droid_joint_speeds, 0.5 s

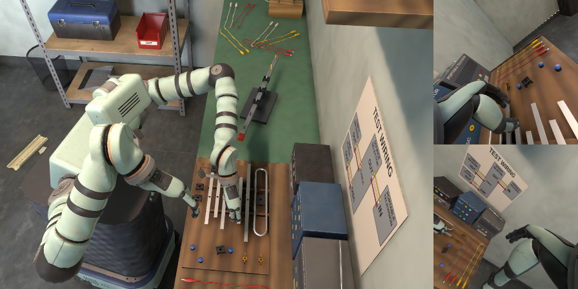R joints 142 80 -56 89 159 -152 107, 483 -265 455, 0 0 -100, 100 0 0, 81, tips 13 -10 103, 18 89 104, 3 90 105. L joints 129 47 -100 103 98 -45 51, 555 -43 89, -1 1 -100, -62 78 1, 31, tips 13 -18 104, 18 -61 105, 3 -61 105. Torso joints 92. Base. Camera 700 -634 1134, -20 62 -76, 95 30 -1

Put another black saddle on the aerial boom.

[0.00, 0.00, 0.00, 0.00, 0.00, 0.00, 0.00, 0.00, 0.000, 0.000, 0.000, 0.000, 0.000, 0.000, 0.000, 0.000, 0.000, -0.13, -0.54, 0.15, -0.58, 0.22, -0.02, -0.44, 0.61, 0.000, 0.000, 0.000, 0.000, 0.000, 0.000, 0.000, 0.000, 0.000, 0.000, 0.000, 0.000, 0.000]
